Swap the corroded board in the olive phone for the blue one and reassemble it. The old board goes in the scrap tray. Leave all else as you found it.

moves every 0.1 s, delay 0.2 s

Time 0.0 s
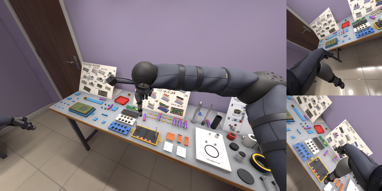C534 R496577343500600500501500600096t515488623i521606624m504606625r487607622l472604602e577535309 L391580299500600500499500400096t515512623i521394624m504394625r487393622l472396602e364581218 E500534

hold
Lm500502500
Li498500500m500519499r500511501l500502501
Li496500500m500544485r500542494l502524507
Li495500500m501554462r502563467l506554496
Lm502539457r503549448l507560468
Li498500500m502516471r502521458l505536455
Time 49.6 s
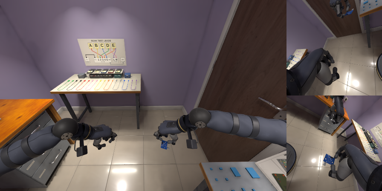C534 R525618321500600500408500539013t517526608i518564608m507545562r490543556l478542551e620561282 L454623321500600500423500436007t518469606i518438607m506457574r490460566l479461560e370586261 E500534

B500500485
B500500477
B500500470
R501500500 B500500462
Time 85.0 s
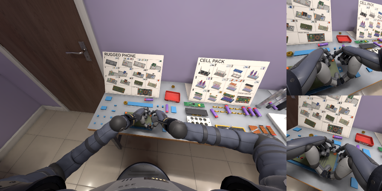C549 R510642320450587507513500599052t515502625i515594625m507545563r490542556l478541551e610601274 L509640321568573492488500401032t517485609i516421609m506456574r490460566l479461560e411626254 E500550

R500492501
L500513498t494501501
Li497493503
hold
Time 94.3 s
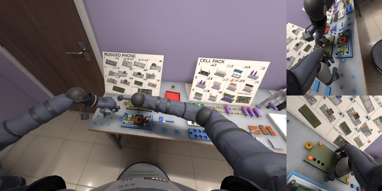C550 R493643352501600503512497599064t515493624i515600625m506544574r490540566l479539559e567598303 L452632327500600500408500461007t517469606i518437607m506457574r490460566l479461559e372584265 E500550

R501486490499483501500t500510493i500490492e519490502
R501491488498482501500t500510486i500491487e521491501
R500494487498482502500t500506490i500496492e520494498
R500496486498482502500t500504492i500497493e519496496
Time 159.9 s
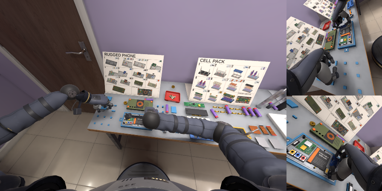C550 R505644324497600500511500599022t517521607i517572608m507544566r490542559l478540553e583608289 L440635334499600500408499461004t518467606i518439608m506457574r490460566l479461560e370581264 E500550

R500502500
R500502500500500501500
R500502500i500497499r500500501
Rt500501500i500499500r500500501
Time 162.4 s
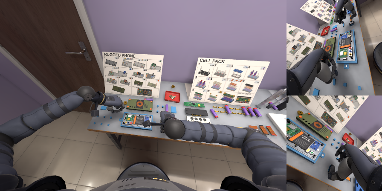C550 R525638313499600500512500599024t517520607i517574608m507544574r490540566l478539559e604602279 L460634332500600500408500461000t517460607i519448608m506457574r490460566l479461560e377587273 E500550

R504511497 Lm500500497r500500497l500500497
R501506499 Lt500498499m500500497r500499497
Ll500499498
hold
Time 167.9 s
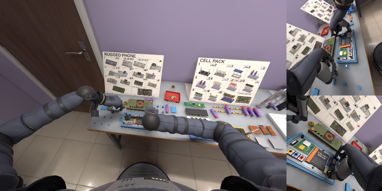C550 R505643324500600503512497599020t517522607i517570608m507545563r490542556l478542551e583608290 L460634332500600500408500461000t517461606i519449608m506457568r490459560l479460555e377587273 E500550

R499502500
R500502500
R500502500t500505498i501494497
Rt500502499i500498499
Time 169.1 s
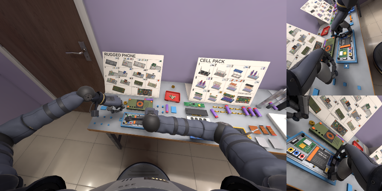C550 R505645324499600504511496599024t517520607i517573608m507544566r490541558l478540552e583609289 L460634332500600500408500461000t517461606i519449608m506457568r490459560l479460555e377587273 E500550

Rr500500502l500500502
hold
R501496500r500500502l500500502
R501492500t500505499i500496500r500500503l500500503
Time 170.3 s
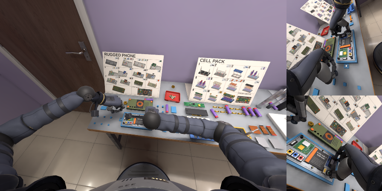C550 R506642324499600501512499599013t517526606i518564608m507543574r491540566l478539560e583608290 L460634332500600500408500461000t517461606i519449608m506457568r490459560l479460555e377587273 E500550

Rt500502500i500500501m499500500r499500500
Rt500502500i500498500
Ri500501500m500500501
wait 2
R500503500
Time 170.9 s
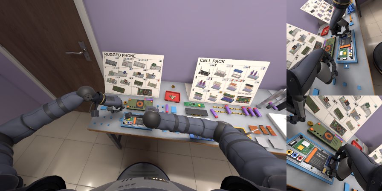C550 R506642324499600500513500599008t517530606i518563608m506543574r490540566l479539559e583608290 L460634332500600500408500461000t517461606i519449608m506457568r490459560l479460555e377587273 E500550

R500506500
R500507500
R500506500500500499500
R500506500
R500507499
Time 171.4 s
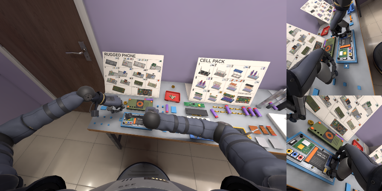C550 R506644324499600500513500599008t517530606i518563608m506543574r490540566l479539559e583608289 L460634332500600500408500461000t517461606i519449608m506457568r490459560l479460555e377587273 E500550

R500510499t501500501
R500512499i499501502
Rt501499502
L500501501
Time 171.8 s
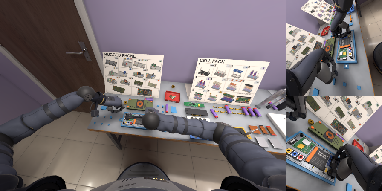C549 R506645325500600501513499599007t517531605i518563606m506543574r490540566l479539559e582609289 L460634332500600500408500461000t517461606i519449608m506457568r490459560l479460555e377587273 E500550

hold
Rt501498503i499501503
R501509499
R501501499t502498503i499501504e500497503
R502491501t501501502i500499502
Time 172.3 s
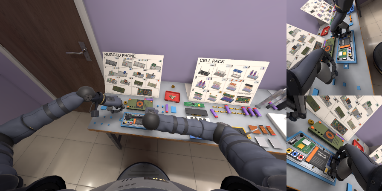C549 R506645325499600501513499599007t517531605i518563606m506543574r490540566l479539559e582609289 L460634332500600500408500461000t517461606i519449608m506457568r490459560l479460555e377587273 E500550

R512482508t500503500i500498500
R524477514501499500500t500507497i501495497m500500497r500500498l500501498
R537483515502498500500t500507496i501494496r500500497l500500497
R545492510502498500500t500499500i500499500m500500501r500500501l500500501e544481487
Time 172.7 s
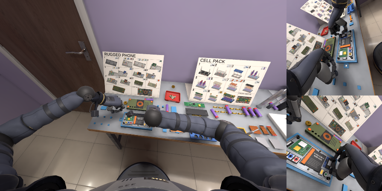C550 R509640326500600500512500599005t518533607i518562608m506543574r490540566l479539559e584607290 L460634331501600500408500461000t517461606i519449608m506457568r490459560l479460555e377587273 E500550

R546498496i500502502l500500502e547483478
R544501481502499500500e545485470
R540504469
R537506465501499499500
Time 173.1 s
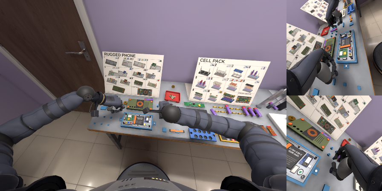C550 R527636327500600502510498599003t518534606i518560608m506543574r490540566l478539559e601599285 L460634331500600500408500461000t517461606i519449608m506457568r490459560l479460555e377587272 E500550

R531509468
R524511473501499500500
R517512479
R512512484
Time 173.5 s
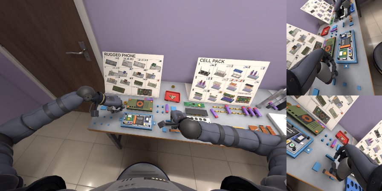C550 R542640314501600504509496600004t518533606i518561608m506543574r490540566l478539559e617594270 L460634332500600500408500461000t517461606i519449608m506457568r490459560l479460555e377587273 E500550

R507512489
R504510493
R501506497
hold
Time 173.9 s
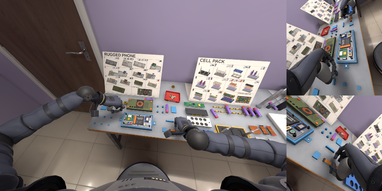C550 R547645308500600505508495600004t518533606i518561608m506543574r490540566l478539559e623591261 L460634332500600500408500461000t517461606i519449608m506457568r490459560l479460555e377587273 E500550

hold
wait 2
R500504500
R500507500
R500508499
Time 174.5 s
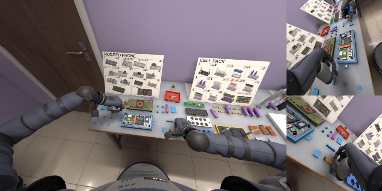C550 R547645307501600505508495600004t518533606i518561608m506543574r490540566l478539559e623591260 L460634332500600500408500461000t517461606i519449608m506457568r490459560l479460555e377587273 E500550

R500507499
R500506500
hold
R500502500
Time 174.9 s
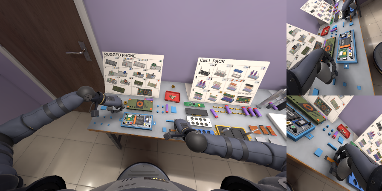C550 R547648307501600505508495600004t518533606i518561608m506543574r490540566l478539559e623592260 L460634332500600500408500461000t517461606i519449608m506457568r490459560l479460555e377587273 E500550

Rt500504501i500496500
Ri500495500
Rt500504501i500495500
Rt500498500i500499499
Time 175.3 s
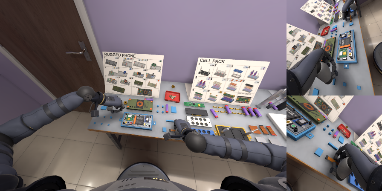C550 R547649307500600505508495600002t517534606i518560608m506543574r490540566l478539559e623592260 L460634332500600500408500461000t517461606i519449608m506457568r490459560l479460555e377587273 E500550

Rt501500499i501497498m500500499r500500499l501500499
Rt501502498i501496497m500500497r500500497l501500497
hold
Rm500500497r500500497l501500497
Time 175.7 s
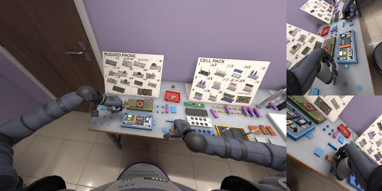C550 R547649307500600505508495600000t518535605i519557608m506543574r490540566l479539559e623592260 L460634332500600500408500461000t517461606i519449608m506457568r490459560l479460555e377587273 E500550

Rm500500497r500500497
Rm500500497l500500498
Rm500500497r500500497l500500498
hold
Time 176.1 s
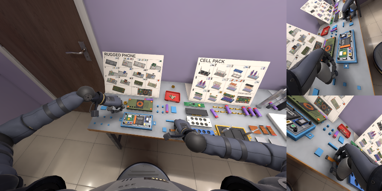C550 R547649307500600505508495600000t518535605i519557608m507543569r490540562l479540555e623592260 L460634332500600500408500461000t517461606i519449608m506457568r490459560l479460555e377587273 E500550

R501499500m500500497r500501498l500501498
R500496501
R498489505e501495508
R495483511t500504499m500501499r500501499l500501499e497496513
R488481523
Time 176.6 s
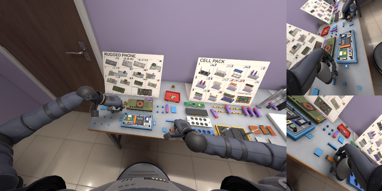C550 R547649307501600505508495600000t518535606i519557607m507543566r490541559l478540553e623592260 L460634332500600500408500461000t517461606i519449608m506457568r490459560l479460555e377587273 E500550

R480482534
R474485541
R471489543500501500500
R469492544e466509537
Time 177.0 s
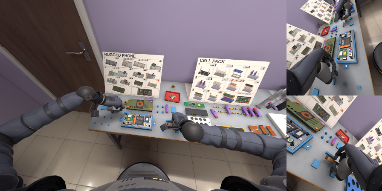C550 R542641317501600505508495600001t518535606i519557607m507544564r490541558l478541552e618593269 L460634332500600500408500461000t517461606i519449608m506457568r490459560l479460555e377587273 E500550

R469494543e465505536
R468496543e464504533
R466497541500501500500e462504530
R463498538e459503527
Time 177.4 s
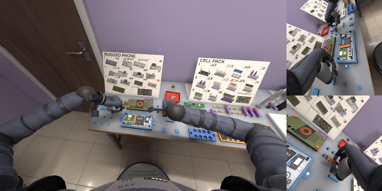C550 R531638333501600505509495599001t518535606i519557607m507544564r490541558l478541552e604597284 L460634332500600500408500461000t517461606i519449608m506457568r490459560l479460555e377587273 E500550

R460499532501501501500e457502524
R457499513501501501500e458504518
R457500491501502500500e461508511
R462501471e469511503
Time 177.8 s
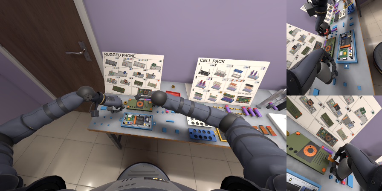C550 R516637350501600504510496599001t518535606i519557607m507544564r490541558l478541552e587598296 L460634332500600500408500461000t517461606i519449608m506457568r490459560l479460555e377587273 E500550

R470503459501501500500e476514497
R477504457e481514494
R481506462500501500500e483513494
R485507471
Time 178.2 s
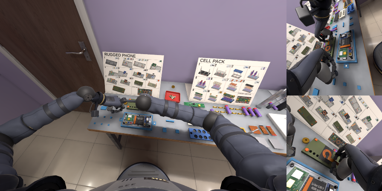C550 R497637342501600505512495599001t518535606i519557607m507544564r490541558l478541552e573603298 L460634332500600500408500461000t517461606i519449608m506457568r490459560l479460555e377587273 E500550

R489510479
R494510488 Lt500499499
R499510494
R501506498
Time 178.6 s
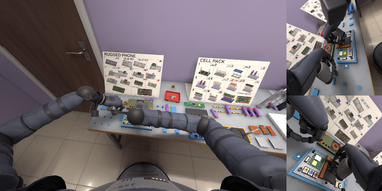C550 R491640329501600505513495599001t518535606i519557607m507544564r490541558l478541552e567607296 L460634332500600500408500461000t517461606i519449608m506457568r490459560l479460555e377587273 E500550

Li501501499
Rt500504497i500497499r500501499
hold
Li500501499
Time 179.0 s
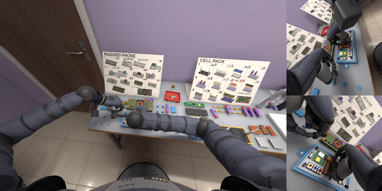C550 R490643327501600505513495599001t518535606i519557607m507544564r490541558l478541552e566609295 L460634332500600500408500461000t517461606i519449608m506457568r490459560l479460555e377587273 E500550

hold
Lt501498499
hold
Li500502499
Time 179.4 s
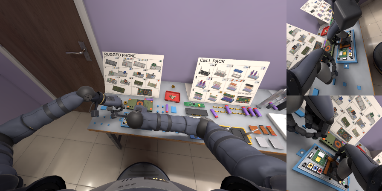C550 R490643327501600505513495599000t517535605i518557608m507544564r490542557l478541552e567609295 L460634332500600500408500461000t517461606i520449607m506457568r490459560l479460555e377587273 E500550

R500501499500499500500
R499502499500499499500 Lt500498500
R499502499500499499500
hold
R500501500
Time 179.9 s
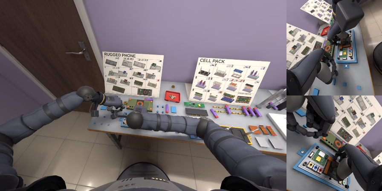C550 R490644327502600505512495599000t517535605i518557608m507544564r490542557l478541552e566609295 L460634332500600500408500461000t518461606i519449607m506457568r490459560l479460555e377587273 E500550

R500502500
hold
R500502500t500503499
Rt500501500i500499500
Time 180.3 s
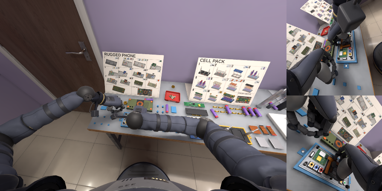C550 R490644327502600505512495599000t517535605i518557608m507544564r490542557l478541552e566609295 L460634332500600500408500461000t518460606i519449607m506457568r490459560l479460555e377587273 E500550

Rt500499500i500501500
Rt500498500i500503500
Rt500496500i499504500
Ri499505500m500499504r500499504l500500502
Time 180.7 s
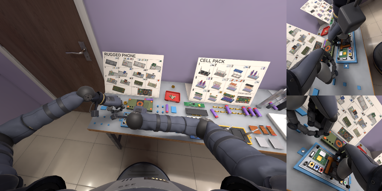C550 R490645327502600505512495599001t517535605i518558608m507544564r490542557l478541552e566609294 L460634332500600500408500461000t518460606i519449607m506457568r490459560l479460555e377587273 E500550

Rt500497501m500500506l501498505 Li500501499
Rm500499507l500499504
Rm500500505r500500502 Lt500499499
Rm500500503r500500502l500500502
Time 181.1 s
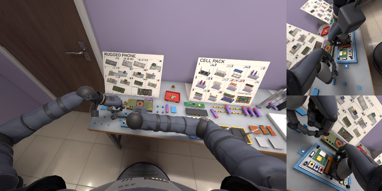C550 R490645327502600505512495599007t517531606i518563608m507544569r490541561l479540555e566609294 L460634332500600500408500461000t518460606i519449607m506457568r490459560l479460555e377587273 E500550

Rm500500502
Rr500500502
Rr500500502l500500501
R501499500
R501495500r500500502l501500501
R500491500t500504500i500496499r500499502l501499501
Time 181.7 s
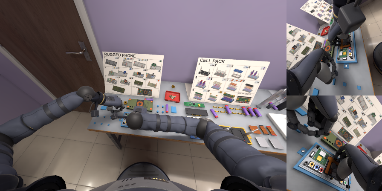C550 R490645327502600505512495599008t517530606i518564608m507543574r490541564l478540558e566609294 L460634332500600500408500461000t517461606i519449607m506457568r490459560l479460555e377587273 E500550

R499493500499500500500t500502500i500497499r500499501 Lt500498499i500502499
R499496500497500501500t501504498i501496498m500500498r500500498l500500498
R500498501496501502500t500499500i500499500m500501500r499500500l500500501
R500499501497501501500t500501499i500498499m500501500r500500499l501500500
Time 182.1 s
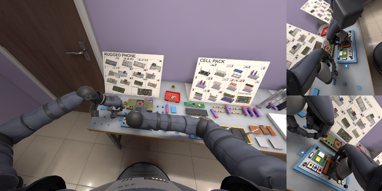C550 R490642327502600505512495599004t517533606i518561608m507543574r490540566l479539559e566609295 L460634332500600500408500461000t517461606i519449607m506457568r490459560l479460555e377587273 E500550

Rt500501501i500499501m500500502r500500501l500500501
R500499500499500500500t500501500i500499500m500500501
Rt500503499i500497499m500500498r500500498l500500498
Rt500501500i500500501m499500500r500500501l500500501
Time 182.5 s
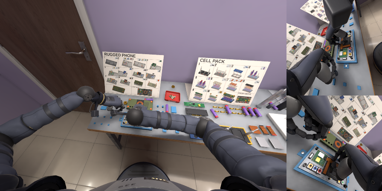C550 R490642327500600500513500599002t518534606i518559607m507543574r490541565l479539559e566609295 L460634332500600500408500461000t517460605i519449607m506457568r490459560l479460555e377587273 E500550

Rt500500501i500501501l500500501
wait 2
R500503500t500504500i500495500
R500507500
R500508500i501495500
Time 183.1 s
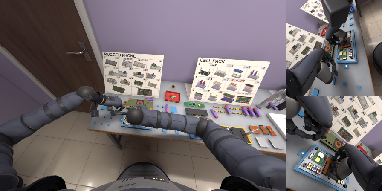C550 R490642327500600500513500599001t517535606i518559608m506543574r490541566l478539560e566608295 L460634332500600500408500461000t517460605i519449607m506457568r490459560l479460555e377587273 E500550

R500507500t500502500i501495499e503500500
R500507500501500501500t500503500
R500508500t500503500
R501510499t500503500
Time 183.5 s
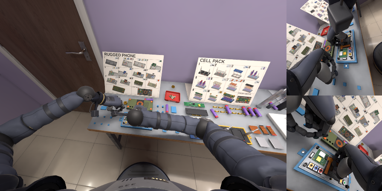C550 R490644327500600500513500599000t518539606i519553608m506543574r490541566l478539560e566609295 L460634332500600500408500461000t517460605i519449607m506457568r490459560l479460555e377587273 E500550

R501512499t501500500i500499500r500500499
Rt501502499i500497499m500500498r500500497l501500498
R501512499t501503499i500496499m501500497
Rm501500497r500500497l501500497
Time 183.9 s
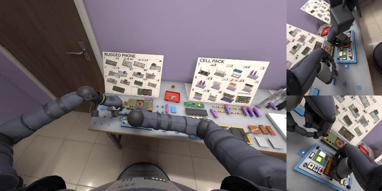C549 R489645328498600502513499599000t517540605i519552607m506543574r490541566l478539560e567609295 L460634332500600500408500461000t517460605i519449607m506457568r490459560l479460555e377587273 E500550

Rm500500497r500500497
R501509499m500500497r500500497l501500497
R501500499
R501491499499498499500m500500498r500500498l500500498
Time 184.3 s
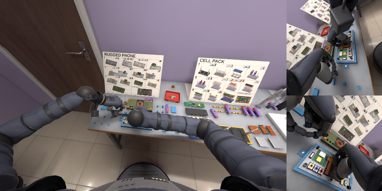C549 R489645328498600502513499599000t517540604i519552605m507543570r490540562l479539557e567609295 L460634332500600500408500461000t517460605i519449607m506457568r490459560l479460555e377587273 E500550

R500483501499492500500t500496502i499505502m499500500r499500500l500500501
R501480504499486501500t498483504i497518503m500500502r500500502 Li500503499
R502483507499483501500t497478503i496527503m500500502r500498503l500501504e518484509
R502488509499482501500t498480503i497522502m500500502r500501504l500500503e520484508
